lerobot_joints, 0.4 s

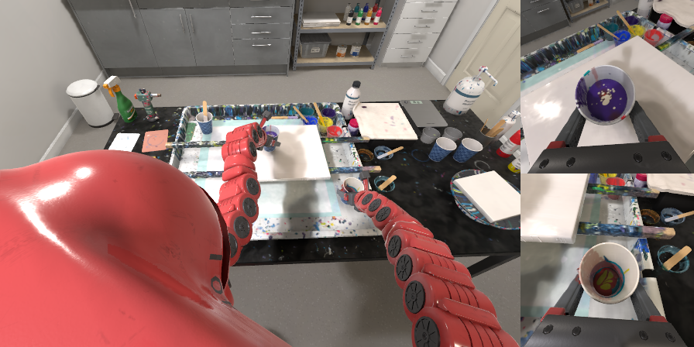R joints -1 25 -14 -5 22 -5 143, 751 168 53, 53 48 -71, 67 -74 0, 61. L joints 71 12 -26 15 -18 -22 147, 696 512 129, 68 18 -71, 26 -97 0, 60. Torso joints 717. Camera 141 53 818, 46 43 -78, 68 -73 0
{"right_j1.pos": -0.6, "right_j2.pos": 24.9, "right_j3.pos": -13.8, "right_j4.pos": -4.8, "right_j5.pos": 22.1, "right_j6.pos": -4.8, "right_j7.pos": 143.0, "right_grip.pos": 77, "left_j1.pos": 71.2, "left_j2.pos": 11.9, "left_j3.pos": -26.4, "left_j4.pos": 14.5, "left_j5.pos": -18.4, "left_j6.pos": -21.7, "left_j7.pos": 147.1, "left_grip.pos": 75, "t1.pos": 717.2}

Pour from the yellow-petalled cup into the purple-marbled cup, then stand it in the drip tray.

{"right_j1.pos": 1.2, "right_j2.pos": 25.8, "right_j3.pos": -15.1, "right_j4.pos": -5.8, "right_j5.pos": 23.0, "right_j6.pos": -4.3, "right_j7.pos": 143.5, "right_grip.pos": 75, "left_j1.pos": 70.7, "left_j2.pos": 11.9, "left_j3.pos": -26.6, "left_j4.pos": 15.0, "left_j5.pos": -18.8, "left_j6.pos": -22.3, "left_j7.pos": 147.1, "left_grip.pos": 72, "t1.pos": 717.3}
